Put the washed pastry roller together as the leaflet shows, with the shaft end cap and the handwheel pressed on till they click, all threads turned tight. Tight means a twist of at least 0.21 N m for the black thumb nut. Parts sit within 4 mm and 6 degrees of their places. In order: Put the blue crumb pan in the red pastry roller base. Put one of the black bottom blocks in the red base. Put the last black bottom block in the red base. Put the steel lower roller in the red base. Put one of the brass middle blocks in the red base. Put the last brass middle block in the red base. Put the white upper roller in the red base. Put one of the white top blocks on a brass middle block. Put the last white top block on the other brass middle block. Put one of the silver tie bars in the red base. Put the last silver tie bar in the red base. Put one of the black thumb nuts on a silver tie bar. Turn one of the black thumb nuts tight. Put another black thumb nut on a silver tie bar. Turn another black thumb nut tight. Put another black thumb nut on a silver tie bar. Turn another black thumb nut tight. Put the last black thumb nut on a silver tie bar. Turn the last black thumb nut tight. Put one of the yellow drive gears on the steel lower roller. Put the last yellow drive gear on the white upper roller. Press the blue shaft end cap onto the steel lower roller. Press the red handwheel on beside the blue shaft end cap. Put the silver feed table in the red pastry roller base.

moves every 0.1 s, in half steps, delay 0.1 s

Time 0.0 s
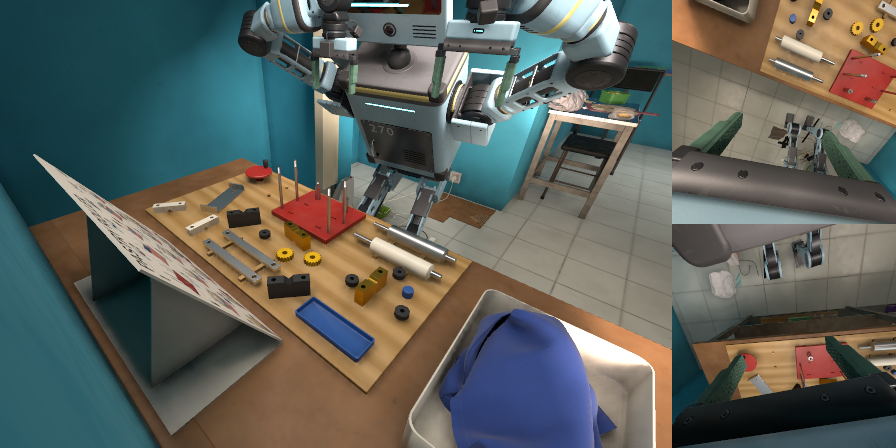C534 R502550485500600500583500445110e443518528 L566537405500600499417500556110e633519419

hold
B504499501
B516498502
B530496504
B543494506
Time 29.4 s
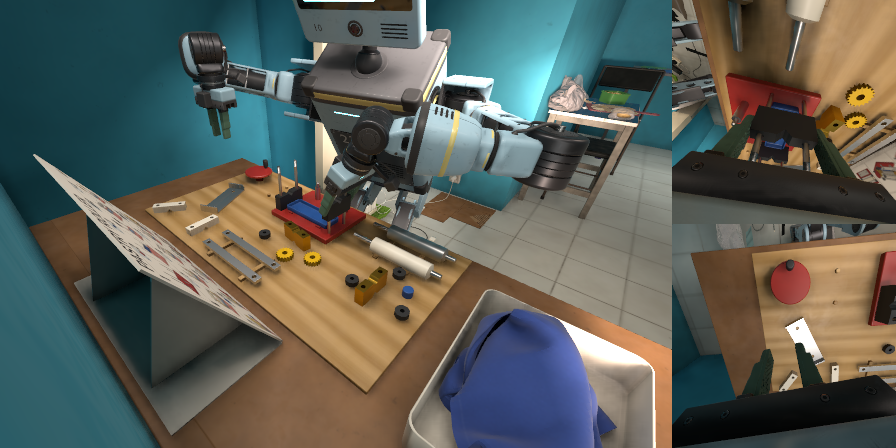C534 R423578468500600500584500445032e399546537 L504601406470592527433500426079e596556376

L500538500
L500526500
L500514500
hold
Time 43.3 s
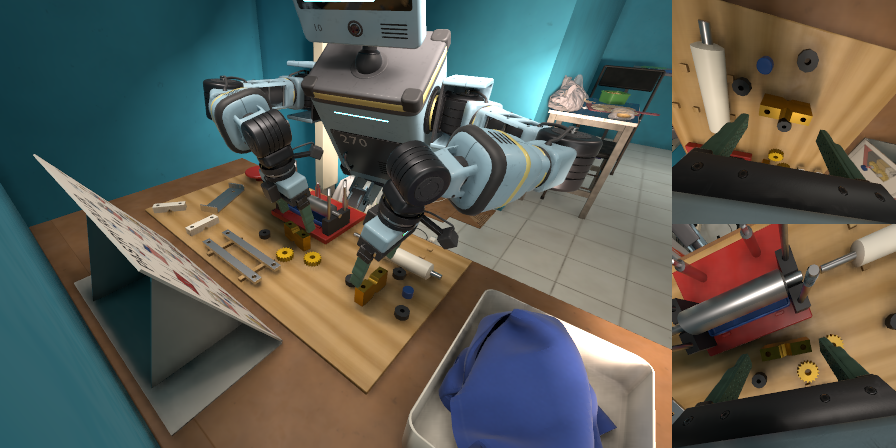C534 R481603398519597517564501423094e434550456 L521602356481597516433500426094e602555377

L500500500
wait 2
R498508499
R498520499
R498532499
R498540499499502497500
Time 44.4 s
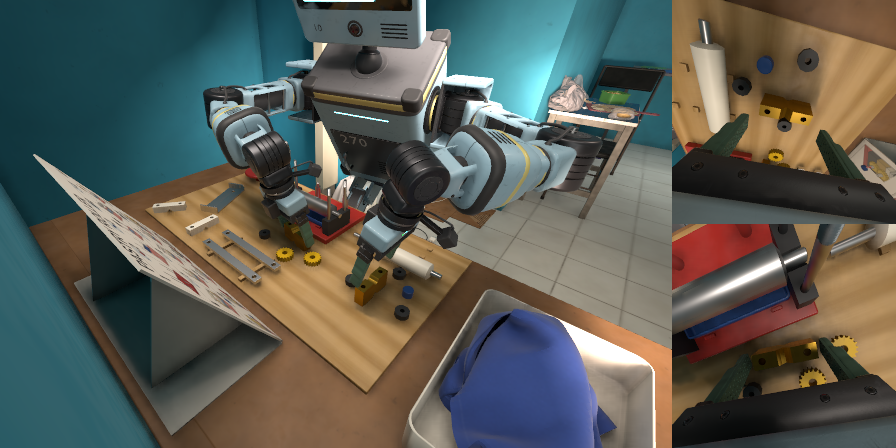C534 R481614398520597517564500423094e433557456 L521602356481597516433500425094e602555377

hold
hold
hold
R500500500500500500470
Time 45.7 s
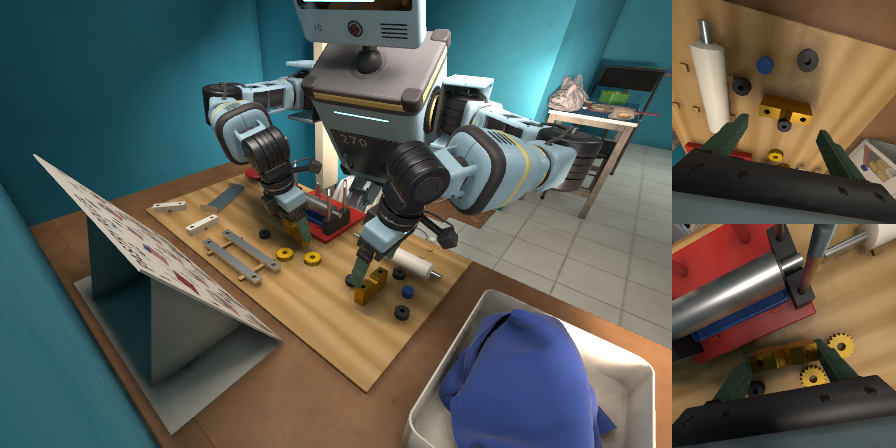C534 R481607399521597515558500419080e432552457 L521602356481597517433500425094e602555377

R494418530500540500500
R491416546500548500500
R489420561500554500500
R487420566500556500500
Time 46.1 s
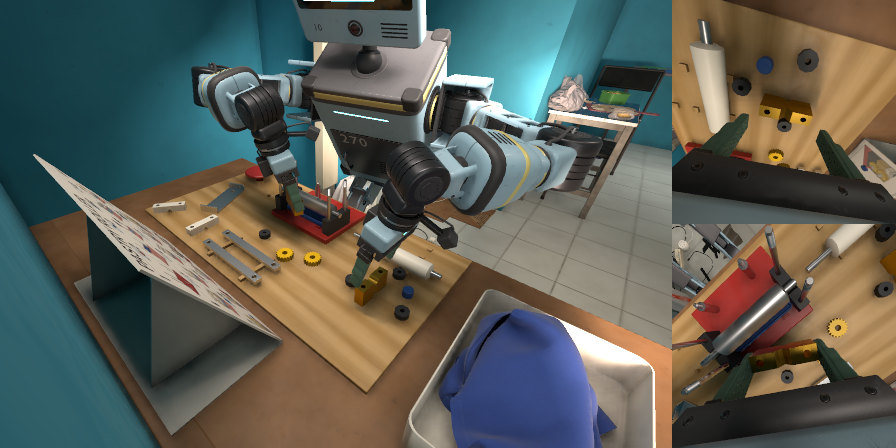C534 R479589408524597506525500403080e422542468 L521602356481597517433500425094e602555377

R486422568501556498500e456446570
R484422567501556498500
R484424567501556498500
R485434565503556499500
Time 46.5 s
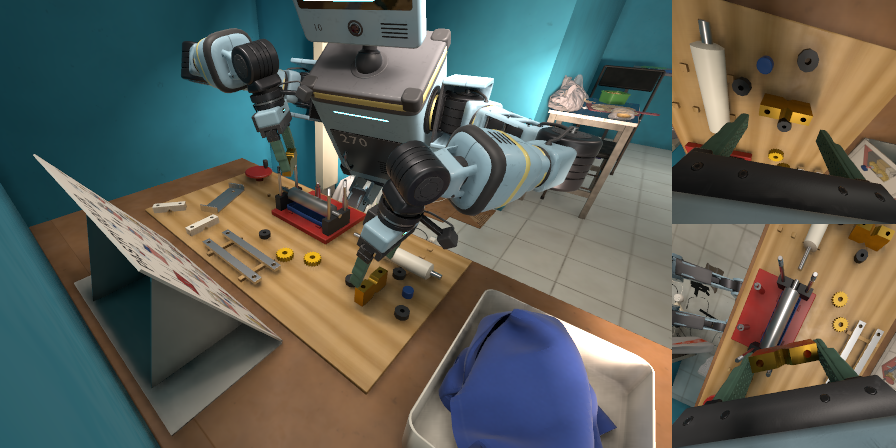C534 R476573423525597495482499402080e413531484 L521602356481597517433500425094e602555377

R486450557502554501500
R490480544500552500500
R493510532500548500500e482504536
R493534517501540498500e483522519
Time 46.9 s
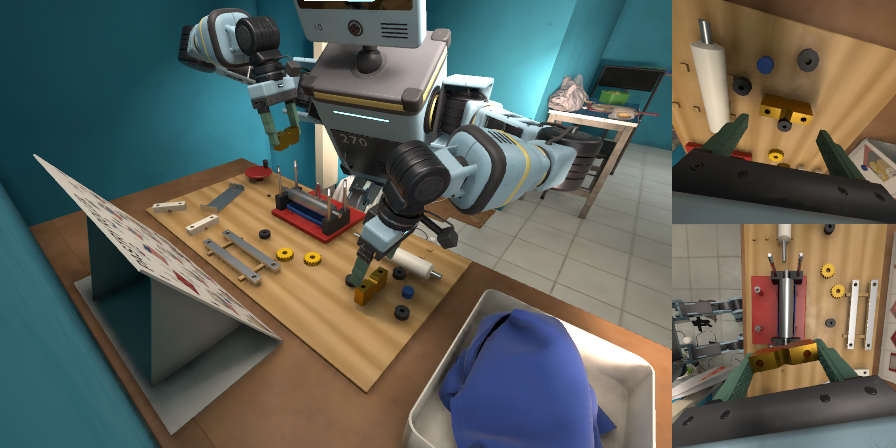C534 R473569434521597486445499416080e409527495 L521602356481597517433500425094e602555377

R498544506501528498500e489522506
R499536502502516501500e496510500
R500520500
R500506500500502500500
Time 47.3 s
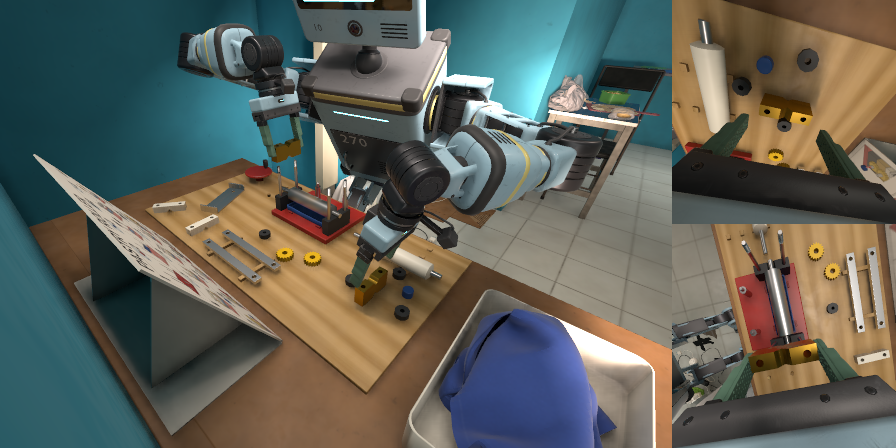C534 R473576434519597483434500425080e407530496 L521602356481597516433500425094e602555377

hold
hold
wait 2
R500500500498500499500
R500502500
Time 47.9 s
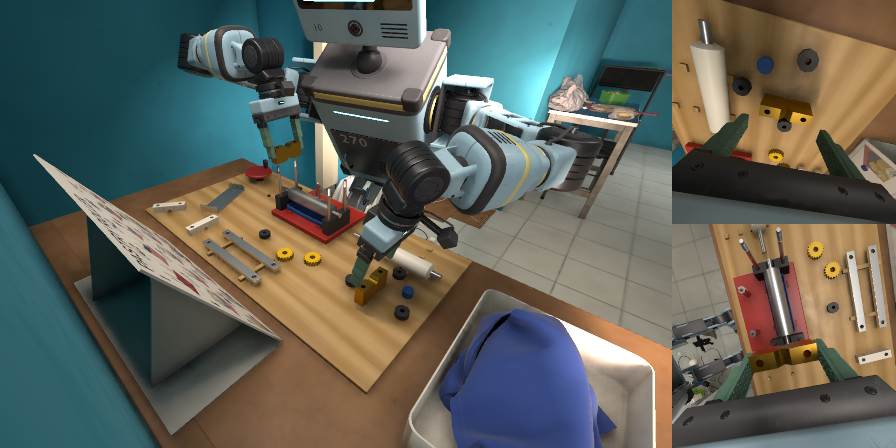C534 R473577434519597483434500425080e407531496 L521602356481597517433500425094e602555377

R500504500498500499500
R500506500
R499508502
R499508502
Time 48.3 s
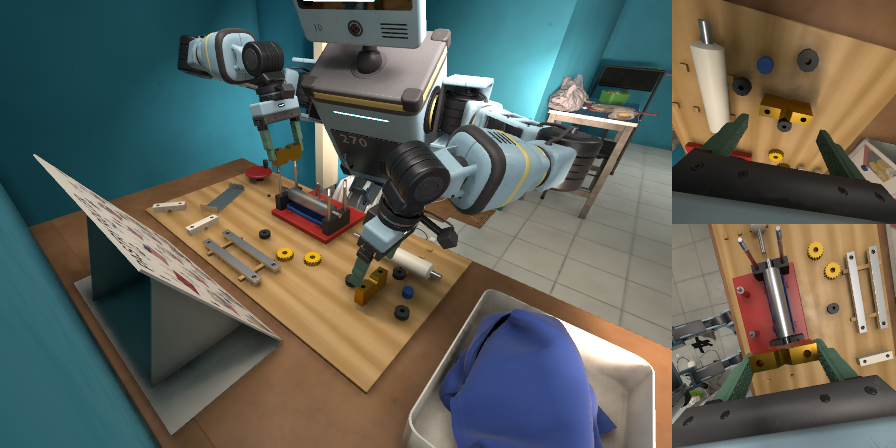C534 R473578434519596482434499425080e407532496 L521602356481597517433500425094e602555377

R500508500
R500508500
R500508500
R500506500
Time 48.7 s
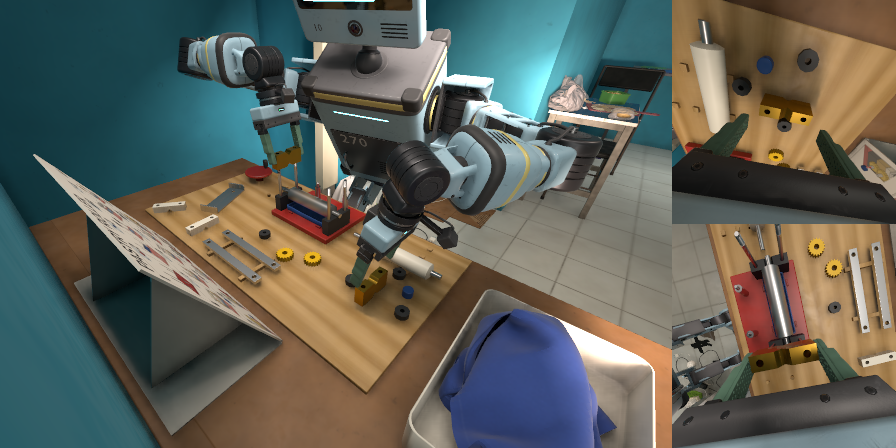C534 R473581434519596482434499425080e406533496 L521602356481597517433500425094e602555377

R500506500
R500508500
R499508502
R499506502
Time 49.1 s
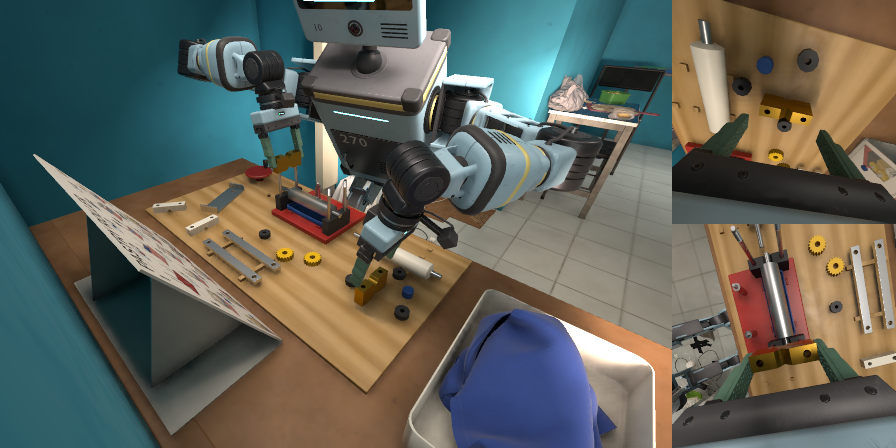C534 R473583434519596482434499425080e406534496 L521602356481597517433500425094e602555377

R500506500
R500506500
R500504500
hold
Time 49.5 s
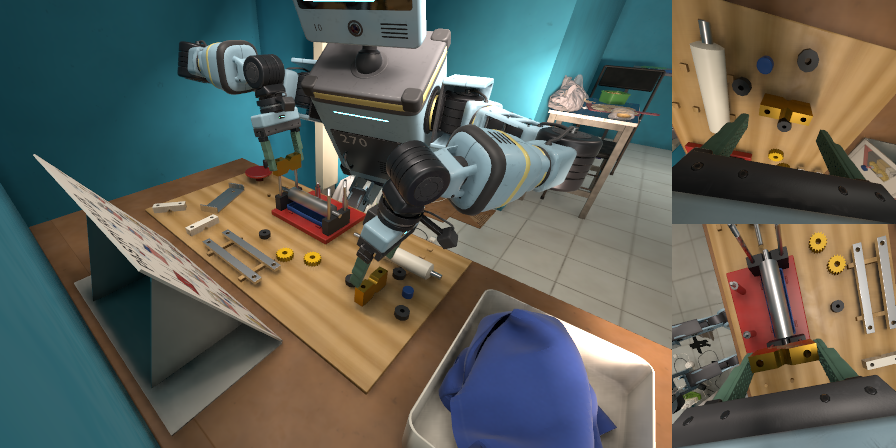C534 R473585434519596482434499425080e406535496 L521602356481597517433500425094e602555377

hold
hold
R502508501
R502522501
R500538500
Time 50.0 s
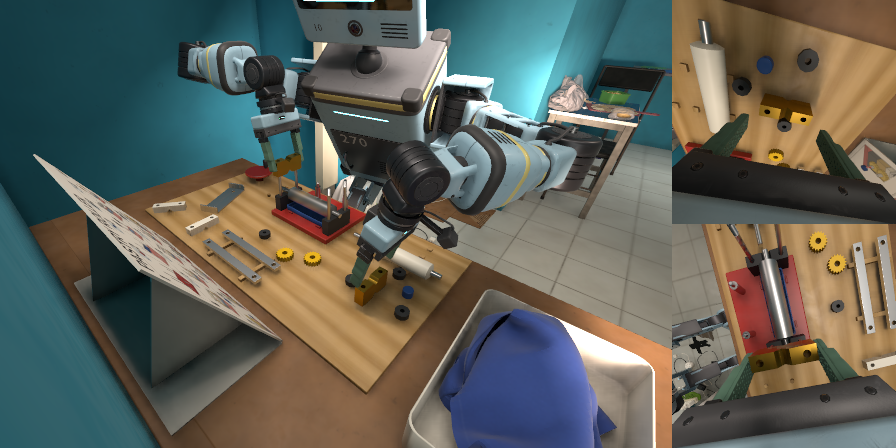C534 R473587434519596482434499425080e405536495 L521602356481597516433500425094e602555377

R499546502e496516498
R499546502
R500538500
R500526500
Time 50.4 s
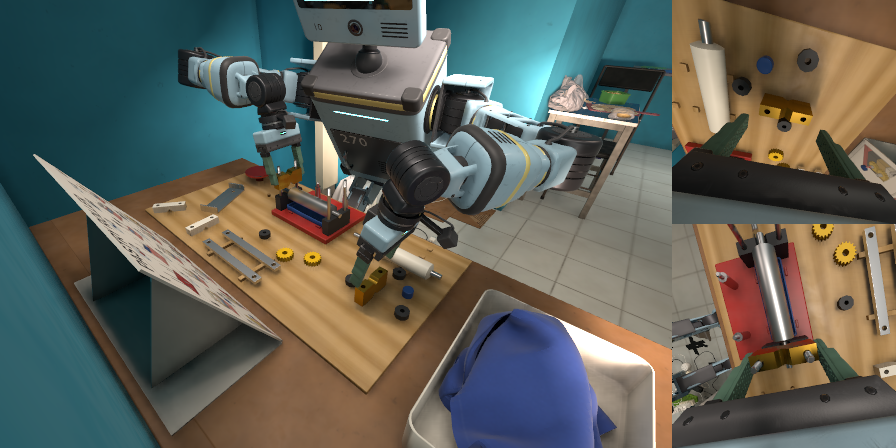C534 R473596434519596482434499425080e405539495 L521602356481597516433500425094e602555377

R500512500
hold
hold
hold
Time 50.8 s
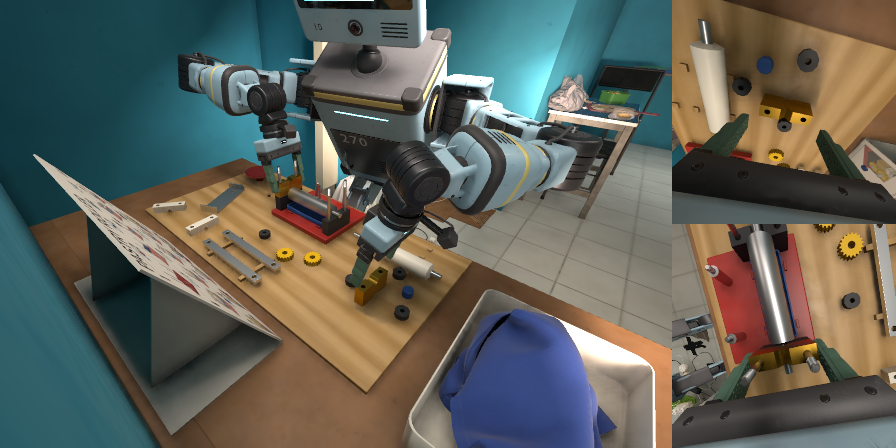C534 R473600434519596482434499425080e404542494 L521602356481597517433500425094e602555377

R500502500500500500512
hold
hold
hold
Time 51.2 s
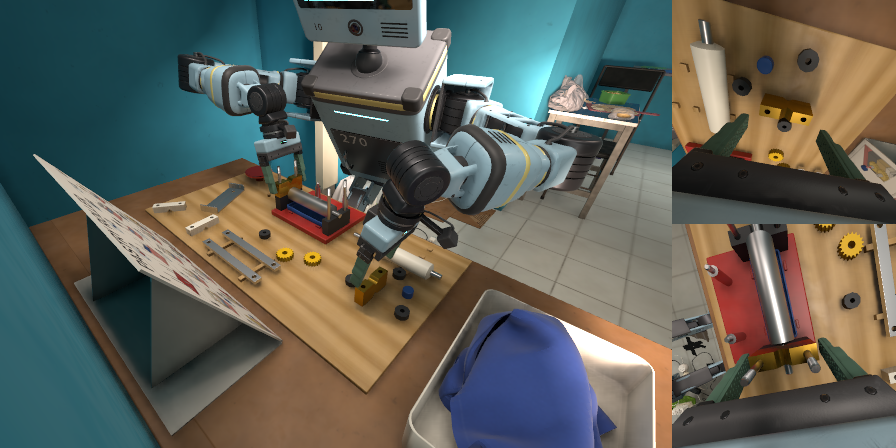C534 R473600434519596482434499425092e404542494 L521602356481597516433500425094e602555377

R500496500 L500504500
R500488500 L500512500
R500476500 L500526500
R500464500 L500538500
R500464500 L500540500
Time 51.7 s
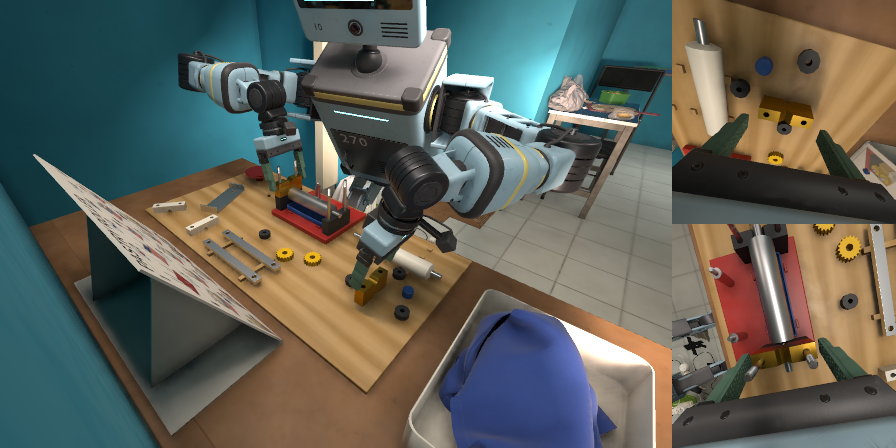C534 R473596434519596482434499425092e405540495 L521606356481597516433500426094e602557377

R500472500 L500536500
R500484500 L500528500
L500516500
L500506500
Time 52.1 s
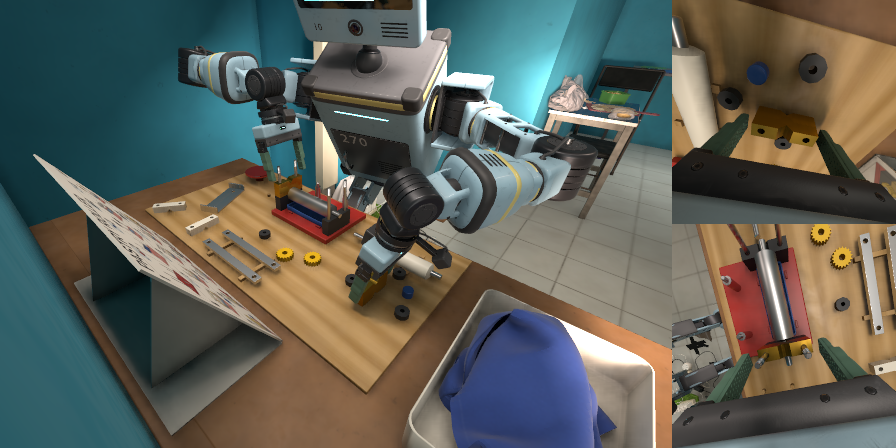C534 R473591434519596482434499425092e405538495 L521613356481597517433500426094e603560377

R500500500
hold
hold
R500500500500500500503 L500500500500500500470
hold
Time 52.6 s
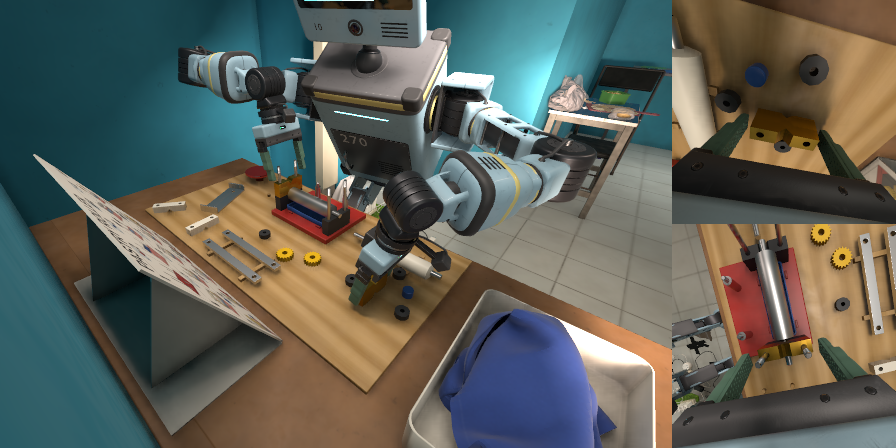C534 R473591434519596482434499425092e405538495 L521613356481597516433500426094e603560377

hold
hold
R500496500 L500496500
R500486500e503486503 L500488500
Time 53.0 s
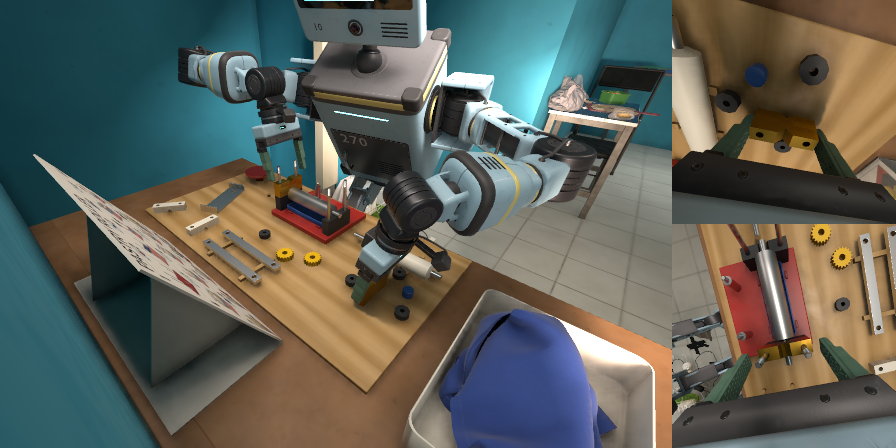C534 R473591434519596482434499425095e405538495 L521613356481597516433500426080e603560377

R500470500501502503500 L500470500
R499450502503506503500 L500446500e498472499
R488440502504510502500 L498424506
R471442501506516502500 L494414519
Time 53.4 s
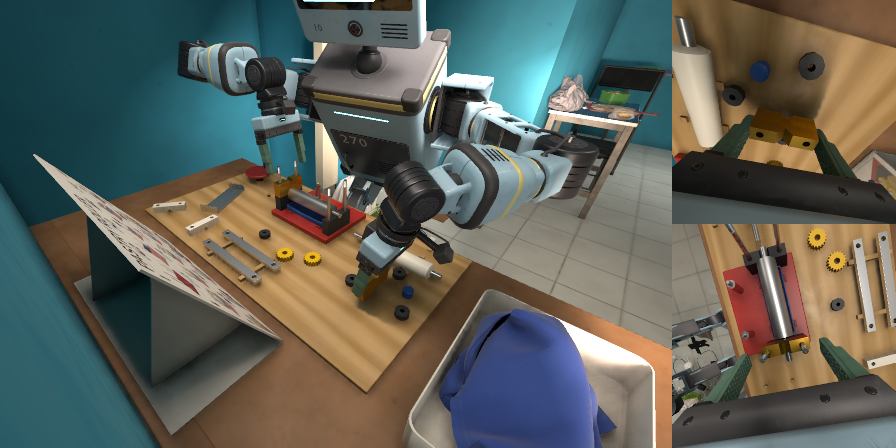C534 R473583434517597483432499427095e407532496 L521605356481597516433500425080e603555377

R450462500507518503500 L488416538
R427488497507520505500 L479428558
R408516497508520506500 L473440578
R396534498508520506500e481522540 L468450593e487470499
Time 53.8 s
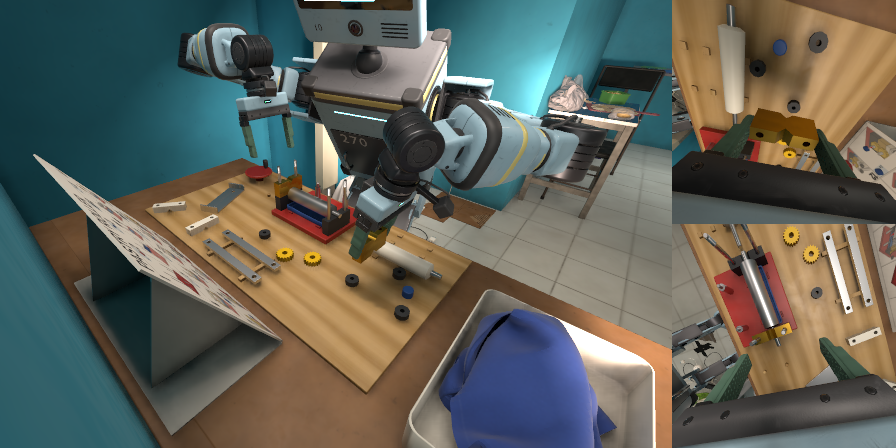C534 R460577434512598485422500438095e404532502 L518589366481597516433499425080e601549377

R390544498508520506500e482522540 L468454599e480468500
R390544498507522505500 L466456603e473468501
R390546498507522505500 L466460599502500501500
R388544497508520506500 L468466593
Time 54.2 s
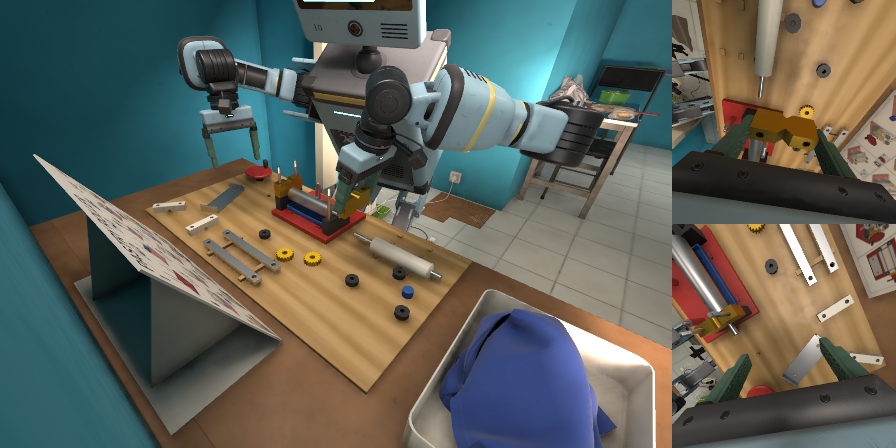C534 R435586434507599490413502451095e401538510 L510579388481597516433499425080e595542377

R390544498508520506500 L474474580
R390544498508520506500 L480484561
R392544497507520505500e497516503 L487494540
R397546497507520505500e499512493 L494502519
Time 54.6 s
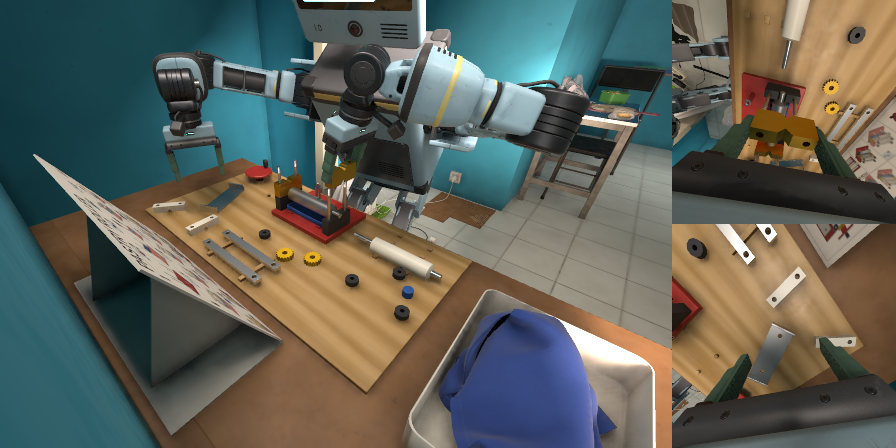C534 R411596434503600496406502465095e399543512 L505575404481597516433500425080e589539378

R410542496506518507500 L498504506
R432538496505514504500
R455530498503508503500 L500498500
R477520499
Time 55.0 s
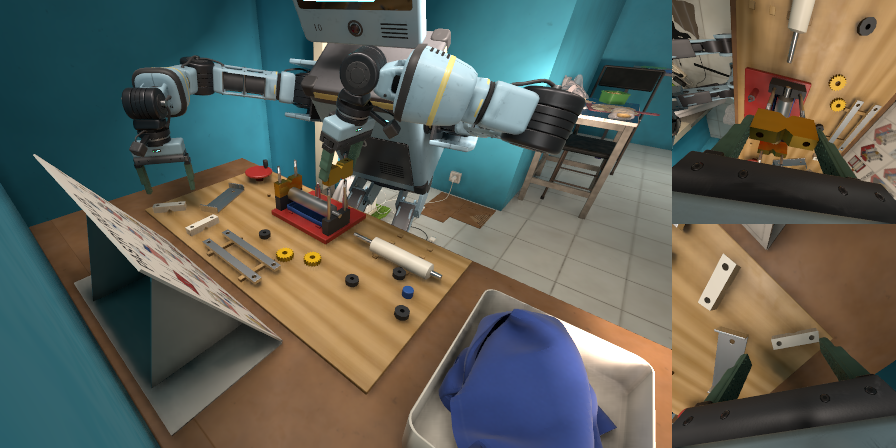C534 R394604433501600500403501476095e399546510 L504576406481597517433500425080e588539377

R492510499
hold
R500500500
hold
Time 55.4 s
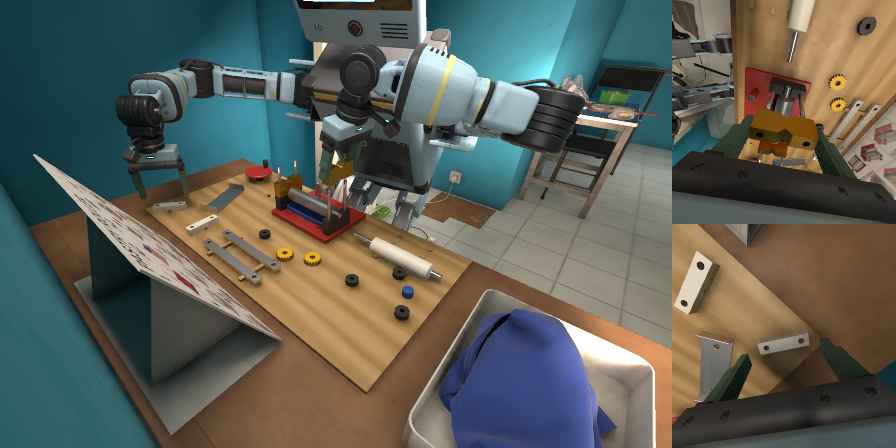C534 R391607433500600501403500477095e399547509 L504576406481597517433500425080e588539377

R500498500500502500500
hold
hold
L500500500
L499502502
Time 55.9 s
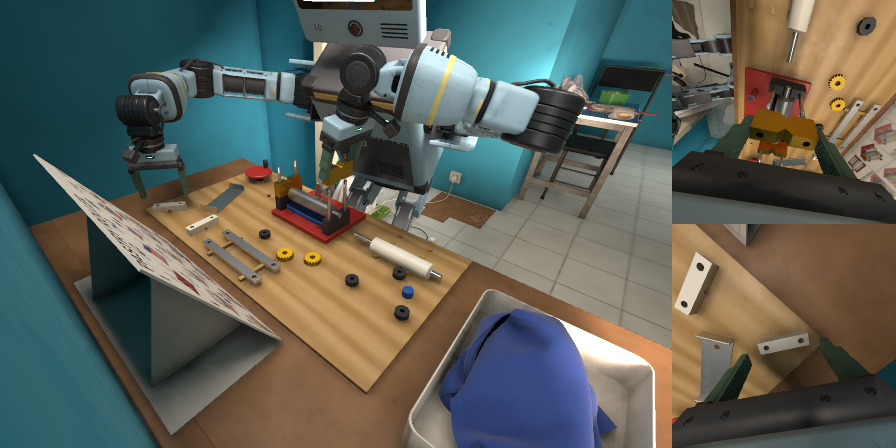C534 R391607433500600501402500478095e399547509 L504576406481597517433500425080e588539377

L499504502
L500506500
L500508500
L500508500
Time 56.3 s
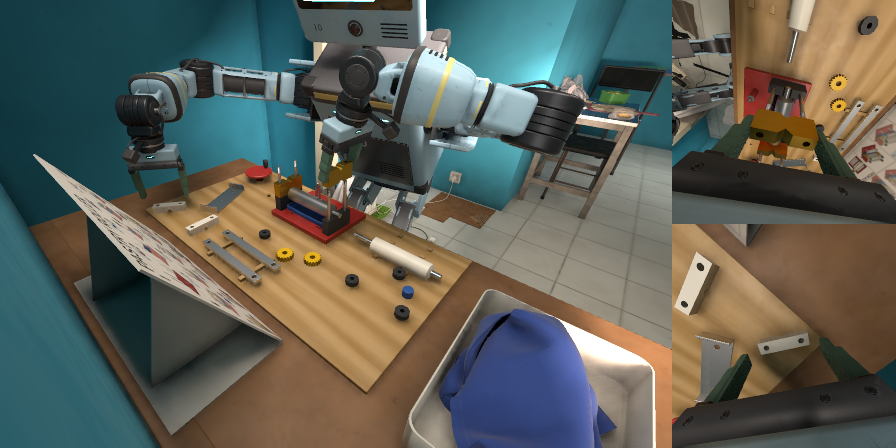C534 R391607433500600501402500478095e399547509 L504578406481597517433500425080e588540377

L500508500
L502508501
L502508501
L500506500
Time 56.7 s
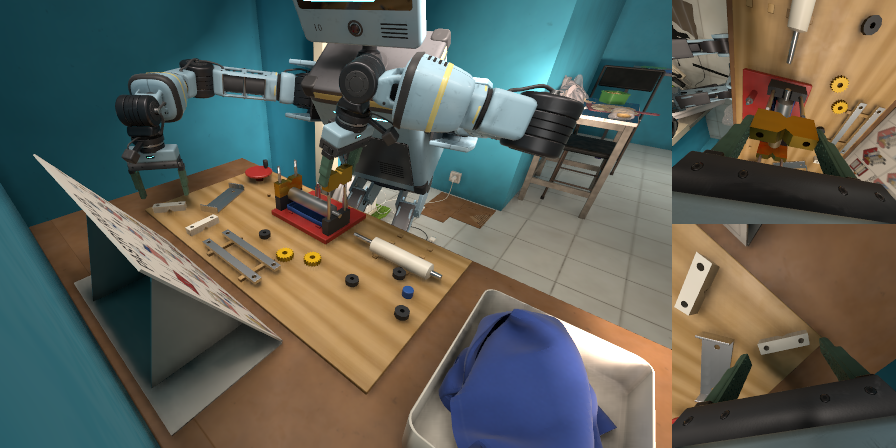C534 R391607433500600501402500478095e399547509 L504580406481597517433500425080e588541377

L500506500
L500508500
L500508500
L500506500
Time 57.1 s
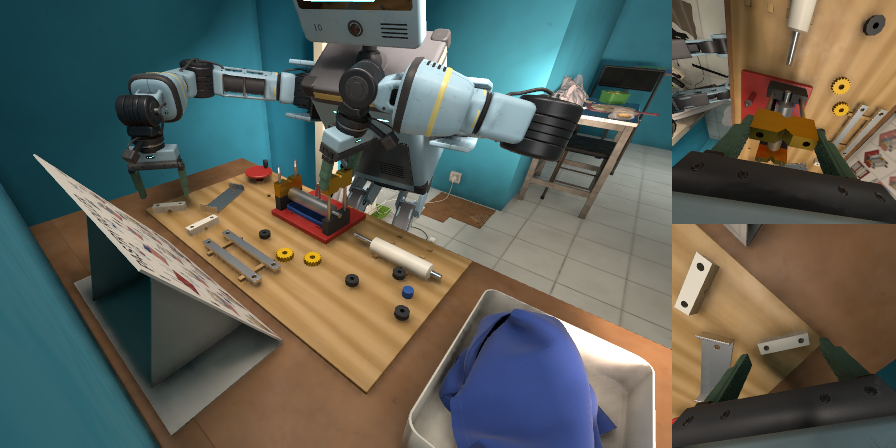C534 R391607433500600501402500478095e399547509 L504582406481597517433500425080e588542377

L500506500
L500506500
L500504500
hold
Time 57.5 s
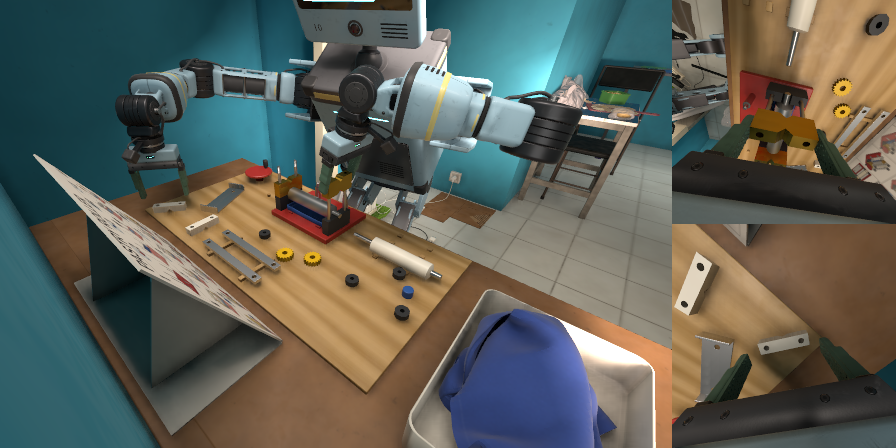C534 R391607433500600501402500478095e399547509 L504584406481597517433500425080e588543377

hold
hold
L502508501
L502522501
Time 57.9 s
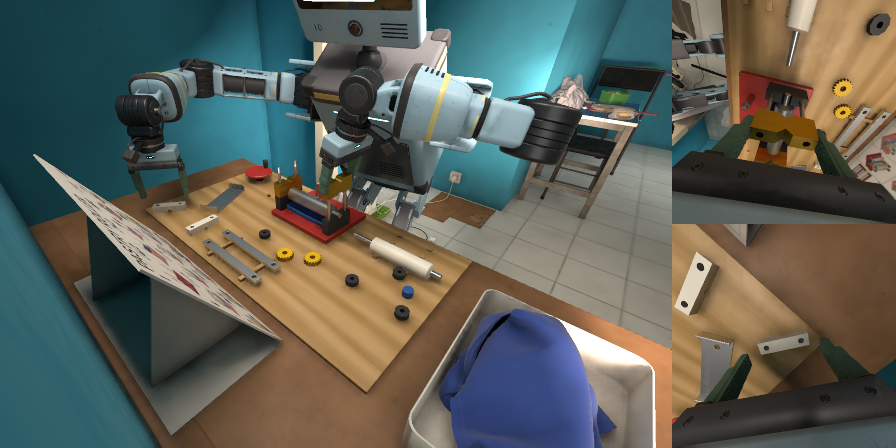C534 R391607433500600501402500478095e399547509 L504585406481597517433500425080e588543377

L500536500498500499500e501510498
L500546500e501514498
L499546502e499520497
L500540500e503520497
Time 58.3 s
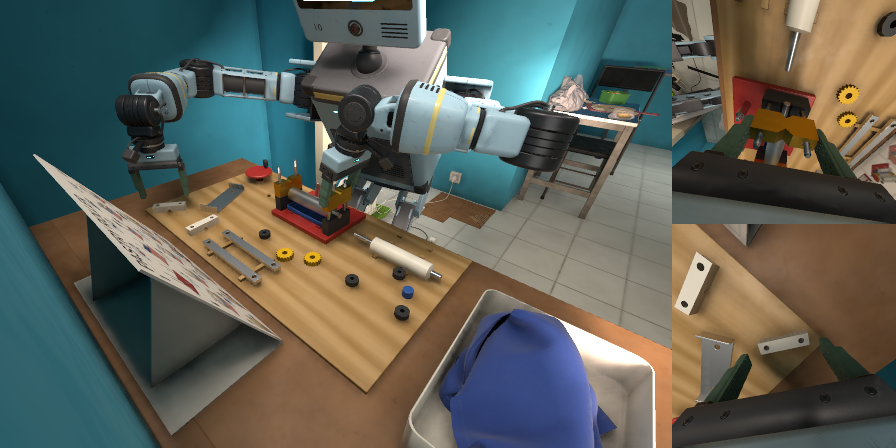C534 R391607433499600501402500478095e399547509 L504595406481597516433499425080e589547376

L502526501e505514498
L500510500e503506499
L500504500e503502499
L500498500
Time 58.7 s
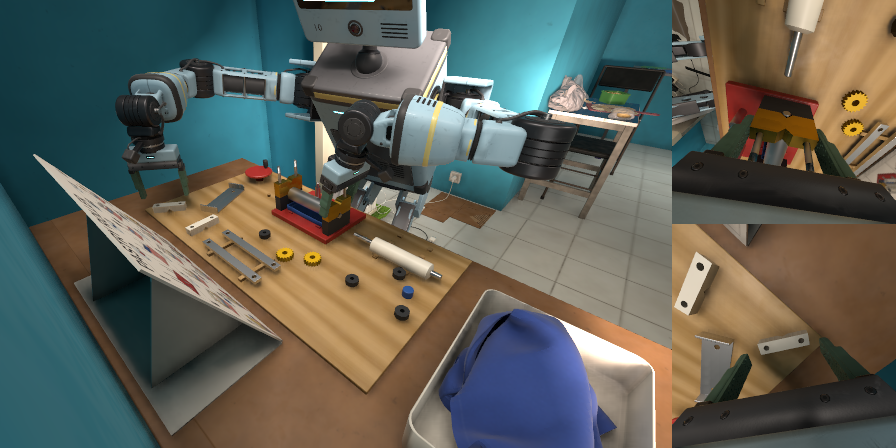C534 R391607433500600501402500478095e399547509 L504599406481597516433499425080e589550376

hold
hold
L500500500500500500512
hold
hold
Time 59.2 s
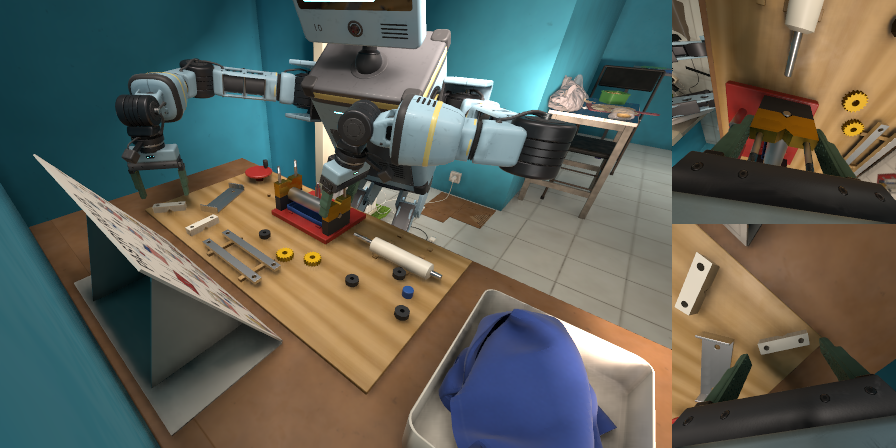C534 R391607433500600501402500478095e399547509 L504599406481597516433499425092e589550376

hold
L500498500
L500490500
L501476498497500501500
L503460497
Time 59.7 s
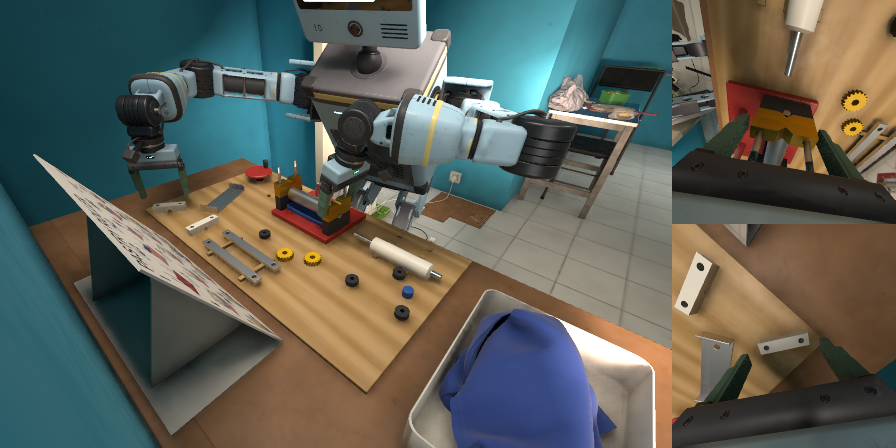C534 R391607433500600501402500478095e399547509 L504598406481597516433499425092e589548376

L513454490497500503500
L525460478493500506500
L541478466489500506500
L560502452489500506500e578502510
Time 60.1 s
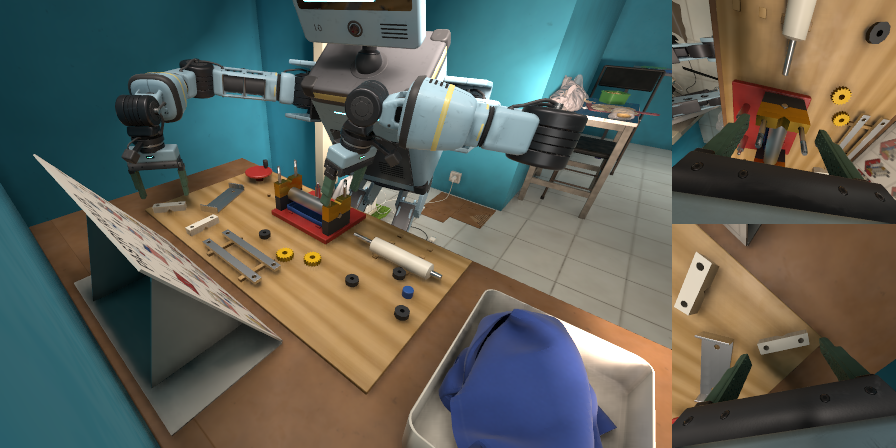C534 R391607433500600501402500478095e399547509 L508589402478597511433493426092e596545377

L572520444488498508500
L579530438486498507500
L580536437486500507500
L576538439488500508500
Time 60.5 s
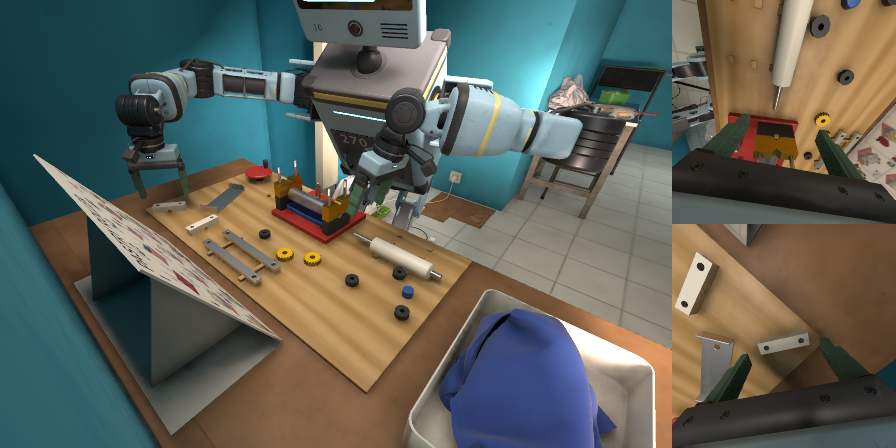C534 R391607433500600501402500478095e399547509 L524593390472596502435482426092e619550381

L566536448491500507500
L550532461491500505500
L531526474
L516518487497500501500
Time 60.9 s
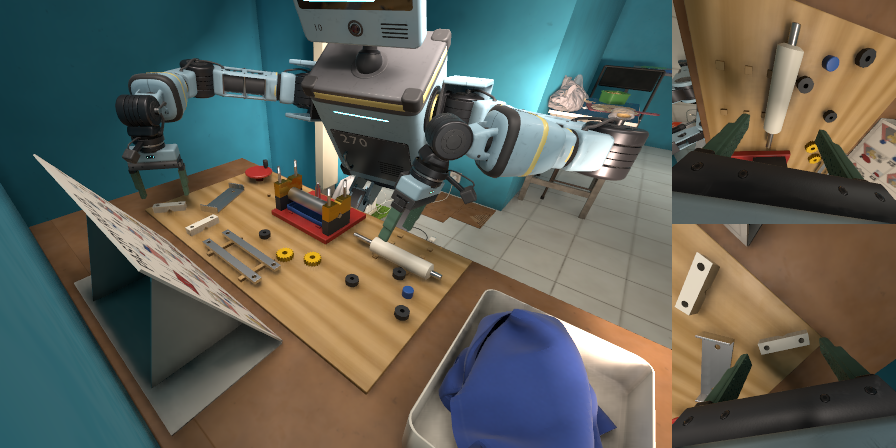C534 R391607433500600501402500478095e399547509 L538601379468595495436474428092e632555388

L507510494
hold
hold
hold
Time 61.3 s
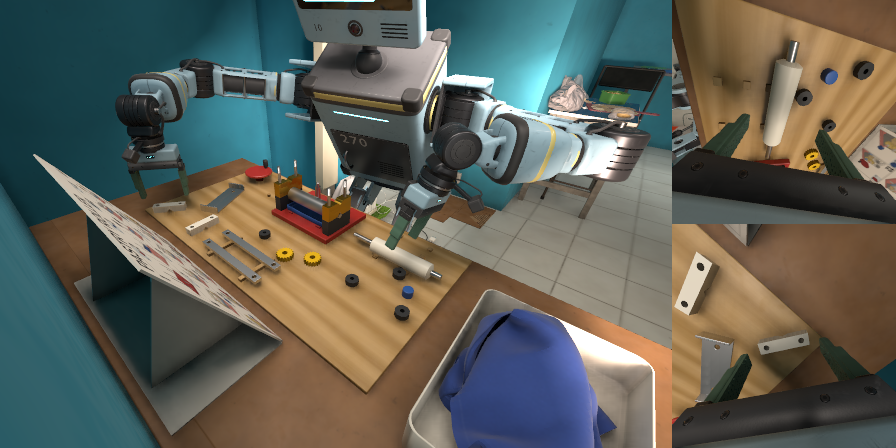C534 R391607433500600501402500478095e399547509 L539603378467594494436473428092e634556389

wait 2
L500500500500500500460
L500500500500500500460
L500500500500500500462
hold
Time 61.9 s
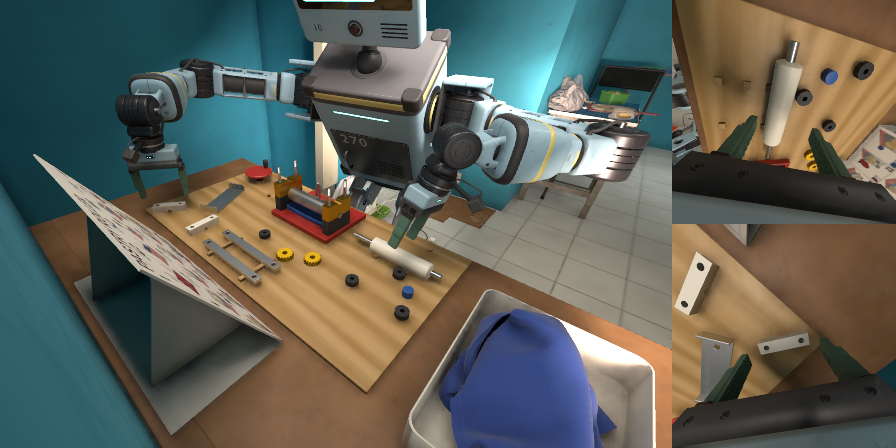C534 R391607433500600501402500478095e399547509 L539603378467594494436473428057e634556389

hold
hold
L500502500
L500510500
L500522500e500500500
